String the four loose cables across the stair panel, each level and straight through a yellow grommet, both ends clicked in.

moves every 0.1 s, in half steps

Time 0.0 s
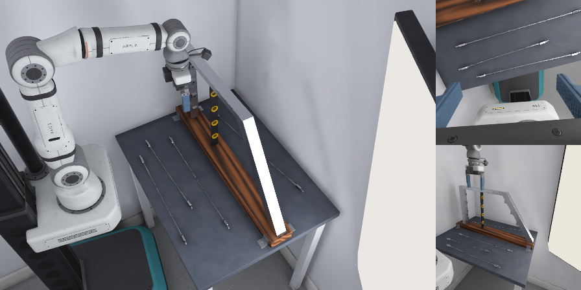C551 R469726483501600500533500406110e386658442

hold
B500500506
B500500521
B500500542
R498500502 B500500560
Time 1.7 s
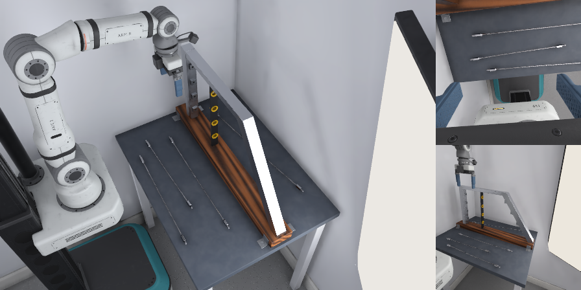C551 R460727499501600501548500412110e384658445

R500528500e500530500
R500538500e500538500
R500548500e500544500
R500558500e500546500
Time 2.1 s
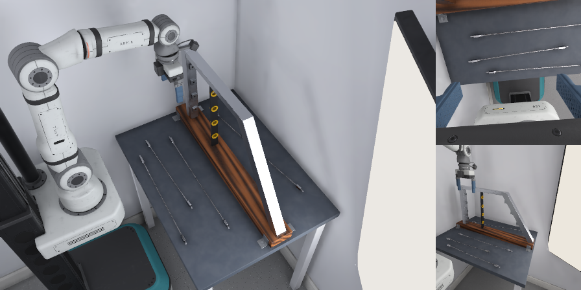C551 R460735499501600501548500412110e384666445

R500552500e500546500
R500548500e500546500
R500544500e500546500
R498546500e500546500
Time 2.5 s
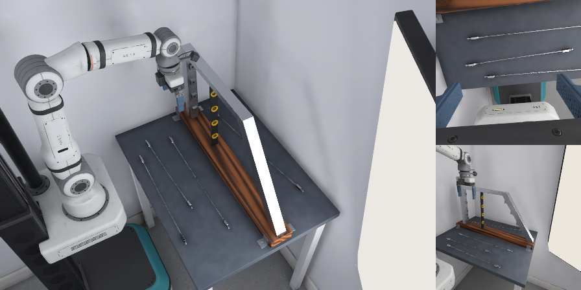C551 R460745499501600501548500412110e385675445

R500546500e500546500
R500546500e500546500
R500542500e500546500
R500542500e500546500
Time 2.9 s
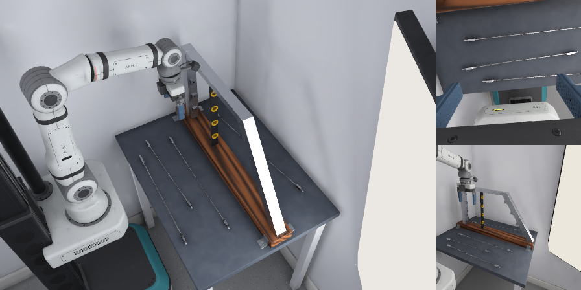C551 R460754499501600500548500412110e385684445

R500544500e500546500
R500546500e500546500
R500546500e500546500
R500546500e500546500
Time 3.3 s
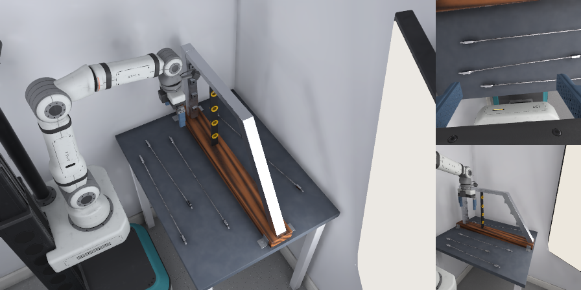C551 R460764499501600501548500412110e385694445

R500546500e500546500
R500546500e500546500
R500544500e500546500
R500542500e498546500
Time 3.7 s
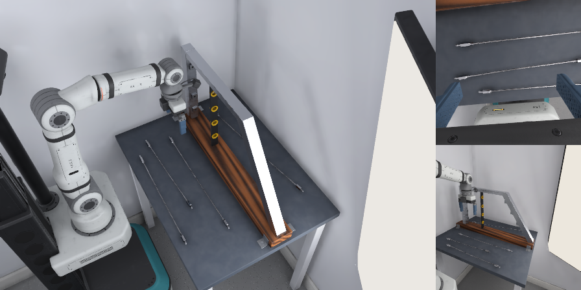C551 R460773499501600500548500412110e385703445

R500536500e498546500
R498528500e498540500
R498516500e498524500
hold
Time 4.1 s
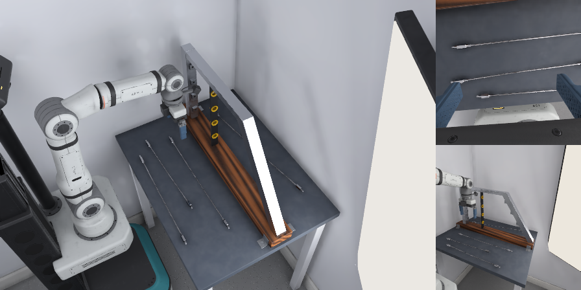C551 R460779499501600500548500412110e384711445

hold
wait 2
E500499
E496486
E490466
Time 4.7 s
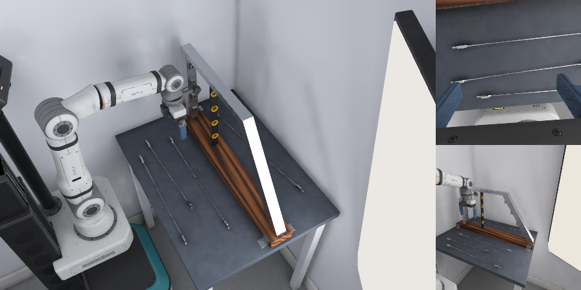C551 R460779499501600500548500412110e384711445

E485451
E486455
hold
hold
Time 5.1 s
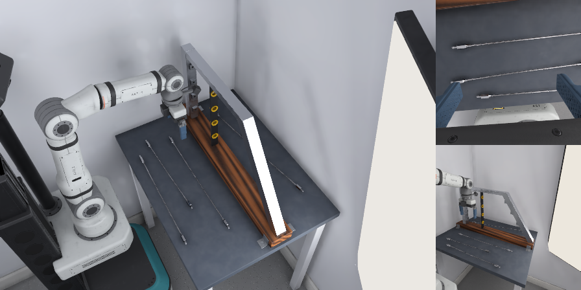C551 R460779499501600500548500412110e384711445

hold
hold
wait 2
R502500498500502498460
R512506490503510494460
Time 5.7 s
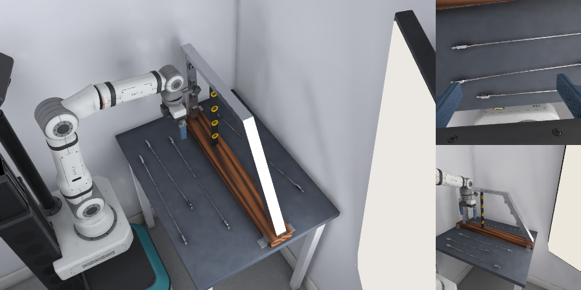C551 R460779499501600501548500412110e384711445

R522512477504520490460
R532518469507528485460
R536520465507532481460
R538520464507534481461
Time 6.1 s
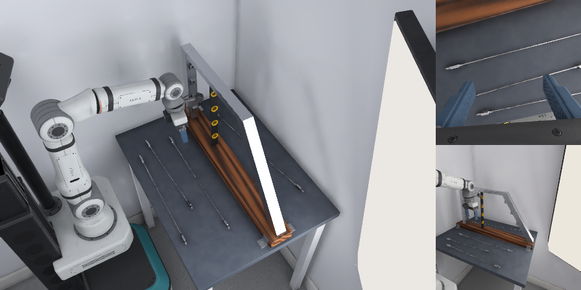C551 R466782494511599504532500405074e381711443

R539518462507534481500
R541520462507534481500
R539520462507534481500
R539520462507534481500
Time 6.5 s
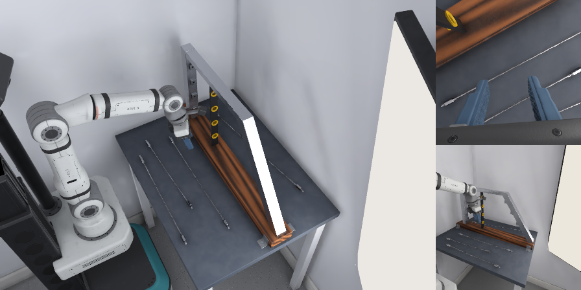C551 R474786486525597505508503400044e379711441

R539518462507534481500
R539518462508534479500
R539518462507534481500
R537518462507534481500
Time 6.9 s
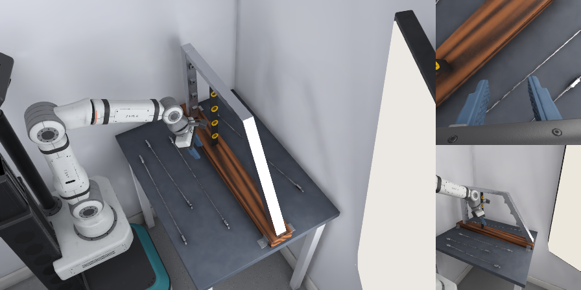C551 R481790478538592502485509402044e377711441

R539518460507536481500
R537520460508536479500
R537518460507534481500
R537518460507534481500
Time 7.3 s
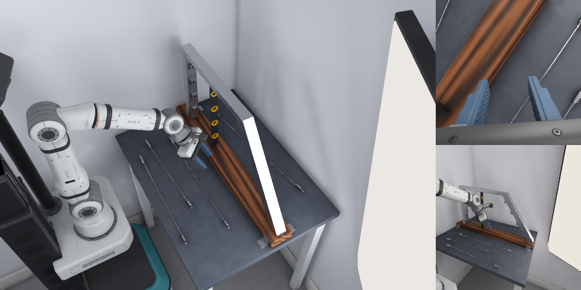C551 R489794470550586496463518409044e379711441

R537518460507534481500
R537518460507534481500
R537518460507534481500
R537518460507536481500
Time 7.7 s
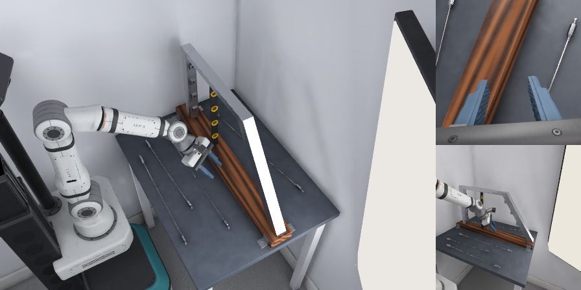C551 R497798462559580488445528421044e383711443

R535518459508536479500
R537518460508536479500
R541518460507534481500
R551518464507536483500
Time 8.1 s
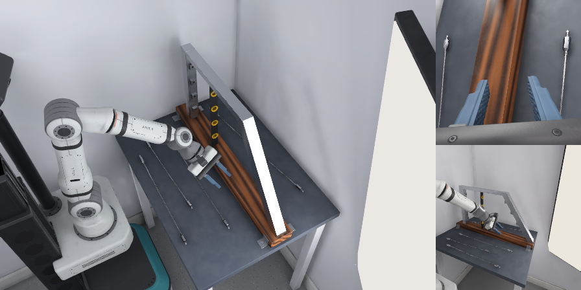C551 R505802453565572476433540438044e390711445

R560520469505536485500
R577522487502532490500
R592522505499524496500
R601520529493514505500
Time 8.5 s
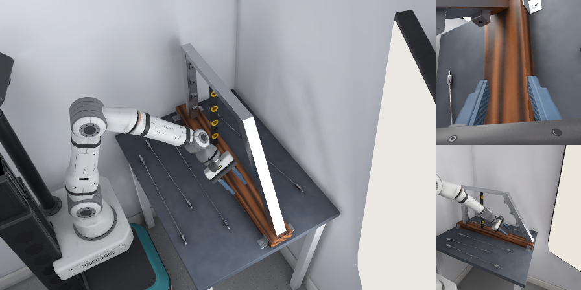C551 R520806450563568464424546455044e408715450

R602516543490506512500
R599516549489498516500
R598516547489494518500
R591518539487490520500
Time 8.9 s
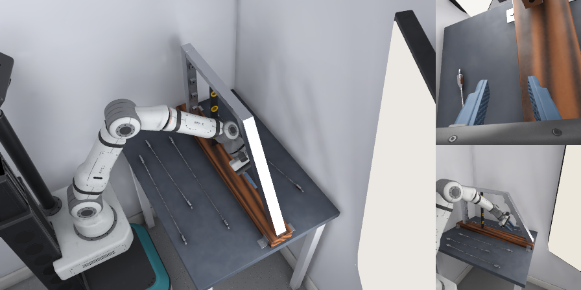C551 R540809459555572458419534452044e429725458

R588520533487486520500
R584520528485484520500
R585520526485484520500
R585522526485482520500
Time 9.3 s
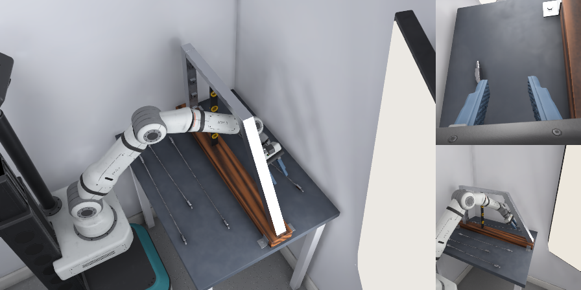C551 R558814465548575455420516442044e446739464

R582522522485482520500
R566516517487484516500
R546512514490490512500
R525502508495494505500
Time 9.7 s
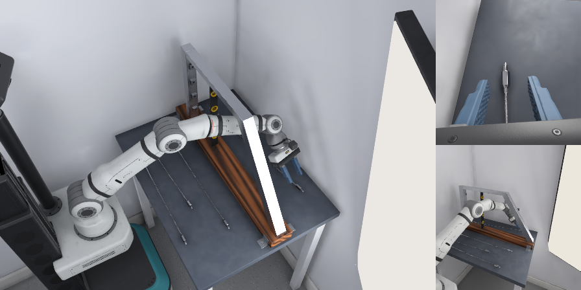C551 R571817469543577453426501433044e459756468

R510502504
hold
hold
R505512495500504500477
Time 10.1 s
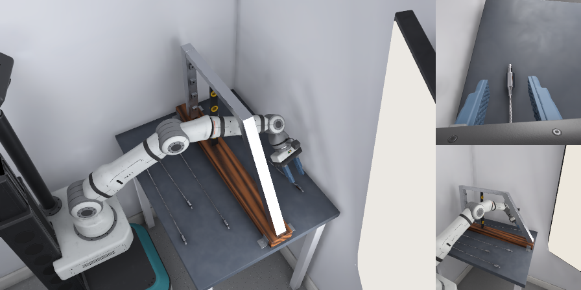C551 R572818469543577453426500432044e460758469

R508524491500506500500
R510536488500508500500
R510534488500506498500
R508528487500504498500
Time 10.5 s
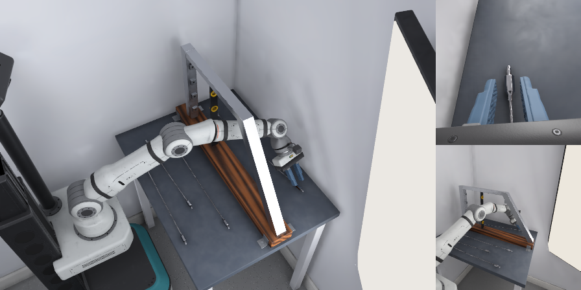C551 R574824467541577451423500436022e463762469

R508524491500502500500
R505518493
R505516493
R503510494
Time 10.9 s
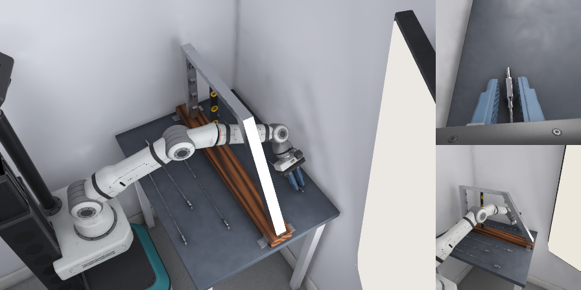C551 R576828465541577450423500436021e464765468

hold
hold
R500498500500500500479
hold
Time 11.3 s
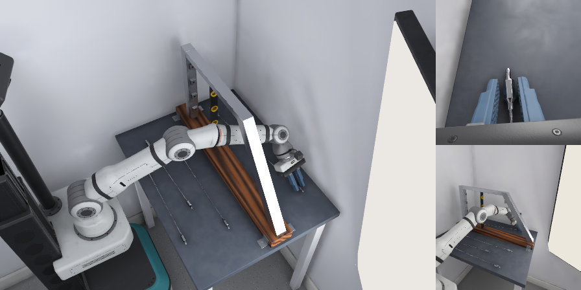C551 R576829465541577450423500436021e465765468

hold
hold
hold
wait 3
R490478498
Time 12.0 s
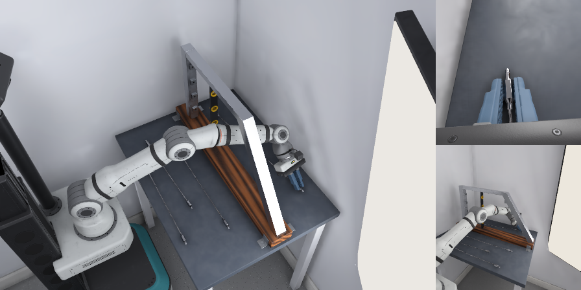C551 R576828465541577450423500436012e465765468

R480458497500502498500
R466440494503504496500
R455440490503510494500
R438444486506518487500
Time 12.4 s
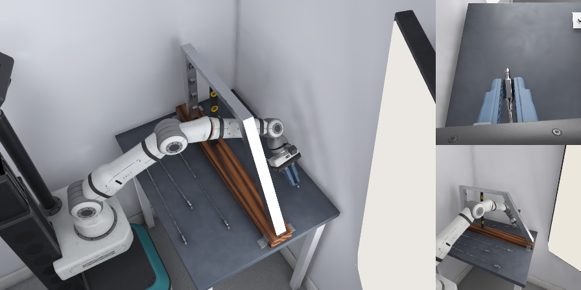C551 R569817463541576450420504440012e459755467

R424454483511524482500
R416466482514528478500
R416474480514530476500
R415480476512530476500
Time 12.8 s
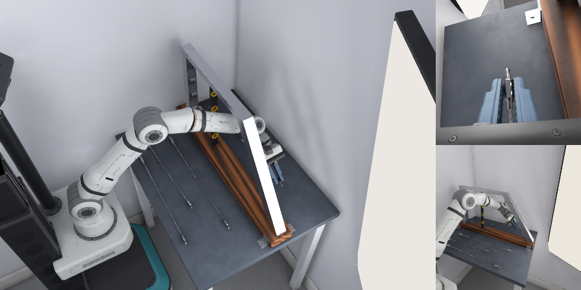C551 R552811460544573448412523458012e445738464

R412480469512528476500
R411480463512524478500
R414482457510522479500
R417484454507518483500
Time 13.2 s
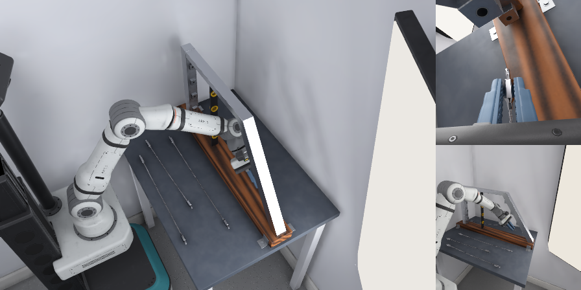C551 R534807452547570446412539474012e430726459

R419486450505514485500
R420482446505512485500
R422480444504512487500
R431468442506512491500
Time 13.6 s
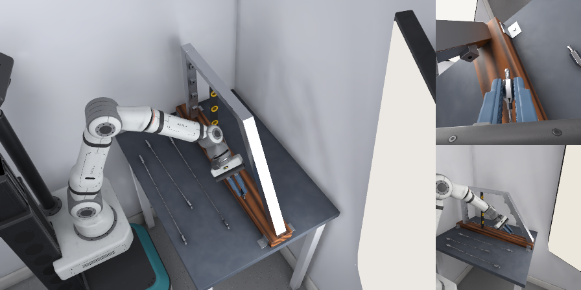C551 R518804441549567444415549483012e415718452

R441452439507510497500
R458434438510508504500
R473422441511506510500
R489412447512502512500
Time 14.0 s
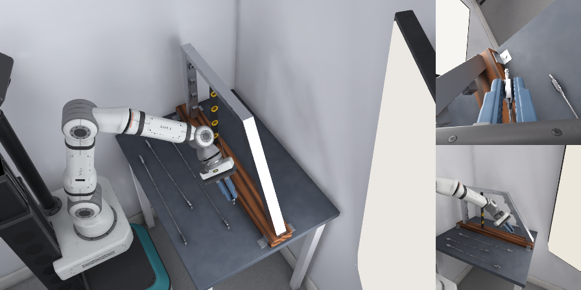C551 R510790429544572447412547490012e401713446

R498410451512500512500
R503406456514498511500
R507406457516496511500
R509406459517494509500
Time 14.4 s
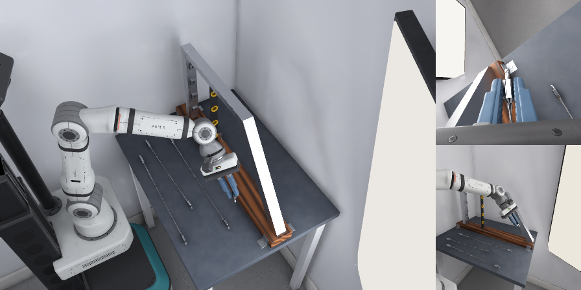C551 R510771420540580456409541493012e395712443

R511406461517494507500
R511406461519494507500
R510404463519492509500
R503402472519488509500
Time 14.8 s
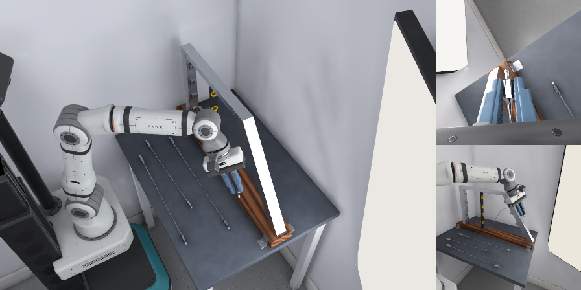C551 R512752413537587469407537493012e398712440

R494406489519486509500
R472424520514482511500
R458448548508480512500
R448472570502478511500
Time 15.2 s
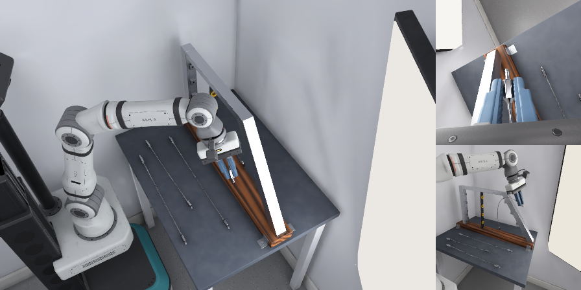C551 R506738418534592480406531484012e400713439

R445490574501480508500
R447502576499480508500
R444504578499480508500
R445512574497480508500
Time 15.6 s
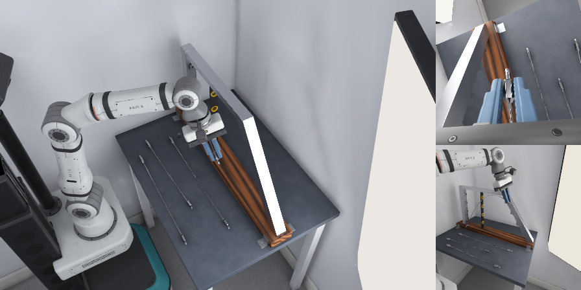C551 R495738433532593483408526470012e390711442

R451524565497480508500
R472552534493484507500
R496578499489488504500
R515594470488494502500
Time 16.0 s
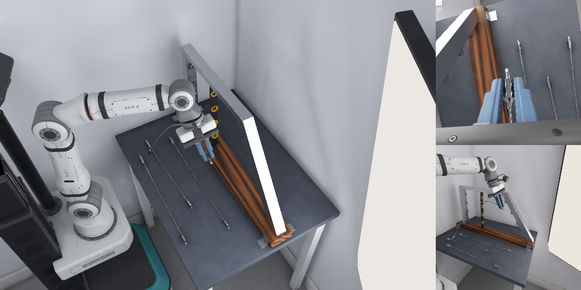C551 R491750438530593480411520459012e383711442

R522592455488496500500
R527590450488498500500
R529590448486498500500
R529590450486498500500
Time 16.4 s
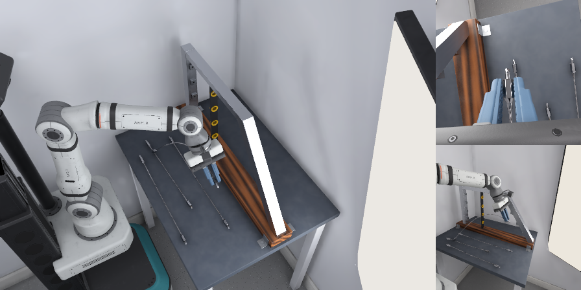C551 R496769428531591472412516456012e385711442

R527590450486498498500
R526590452486498498500
R524590451486498498500
R524588453486500498500
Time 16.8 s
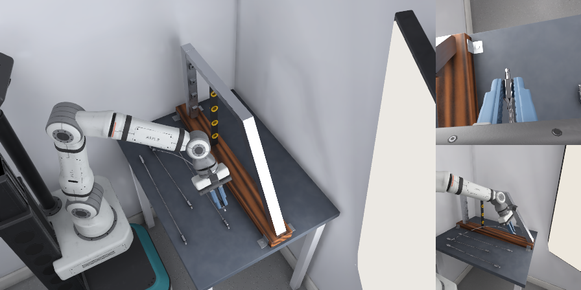C551 R502787418532588464412513454012e393712441

R522584455486500498500
R519582457486500498500
R520582455486498498500
R519584457487498496500
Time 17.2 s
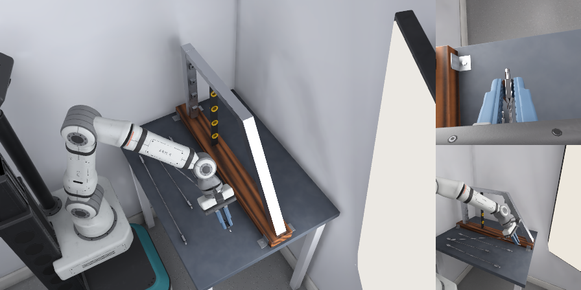C551 R506804409534583456413510452012e403713440

R519582457487500496500
R517580460487500496500
R516576464487500496500
R511562473490500496500
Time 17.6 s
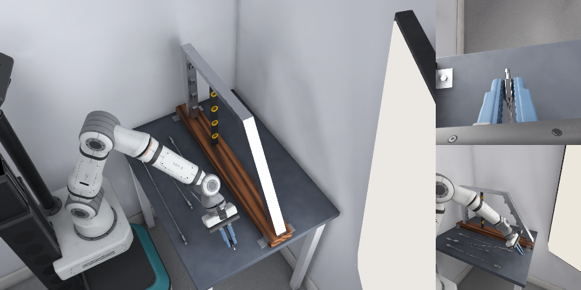C551 R510821401536578448413507451012e415717439

R507546483494500497500
R503532492
R500528498
R500518500
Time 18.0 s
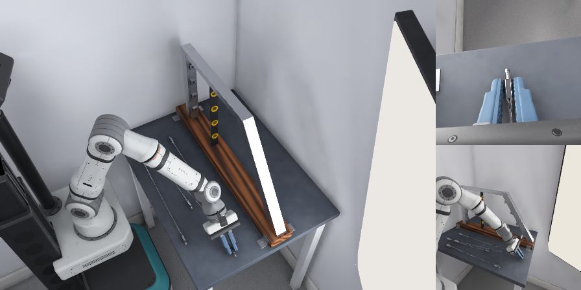C551 R510828399536576447413508451012e421720438

hold
hold
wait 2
R500498500500500500512
hold
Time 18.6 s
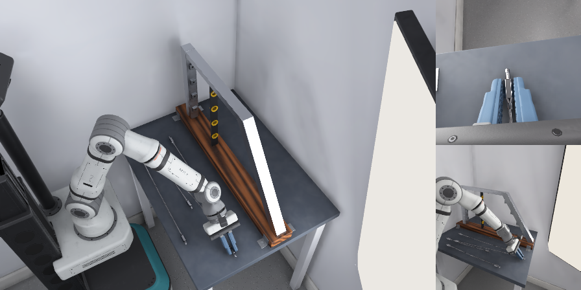C551 R511828399536576447413508451013e421720438

hold
hold
R498496500
R495480505
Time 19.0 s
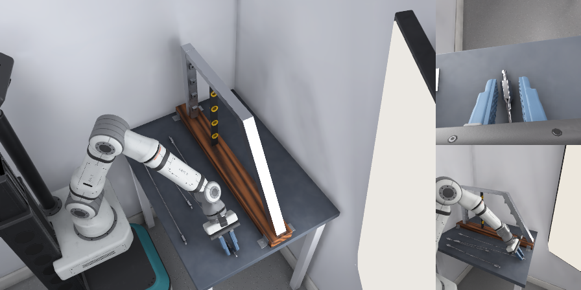C551 R510827399536577447413508451024e421720438

R489460514500500500512
R483444528502500502500
R477438541504498503500
R465440561509498508500
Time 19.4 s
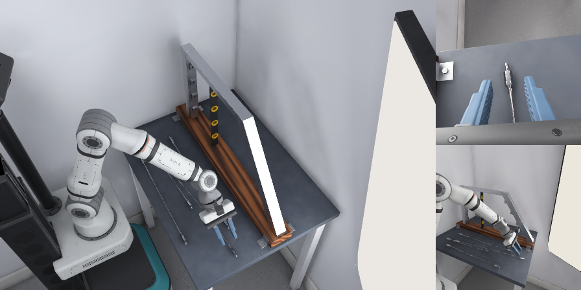C551 R507816406536578449413507451036e412716440

R456446584514498511500
R451452597518500513500
R446456603520500513500
R446458605520498515500
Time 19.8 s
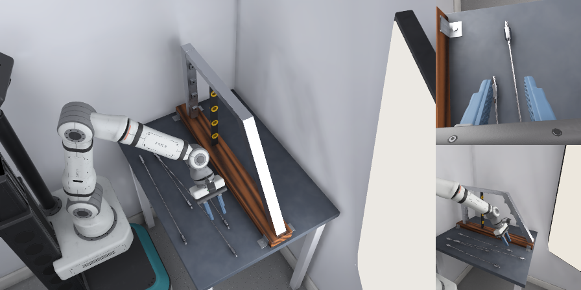C551 R496806426529586459413506451036e399713443

R446456607522498516500
R448456607522498516500
R446456605522498514500
R446456605520498513500
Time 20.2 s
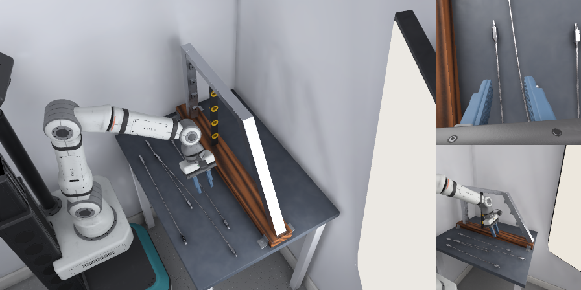C551 R485798447521594472414505450036e389711444

R446454605520498515500
R446454607522498516500
R446456607522500516500
R446454607520500515500
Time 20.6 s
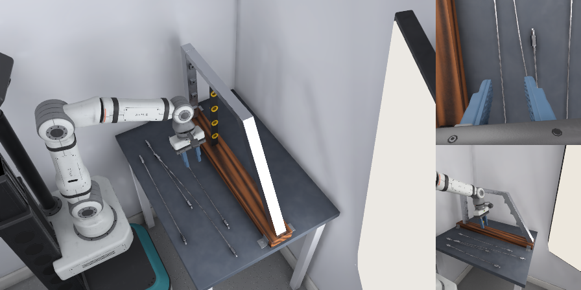C551 R474788468512598486414503449036e384711443

R448454607520498515500
R446454607522498516500
R446454607522498514500
R448454607520500513500
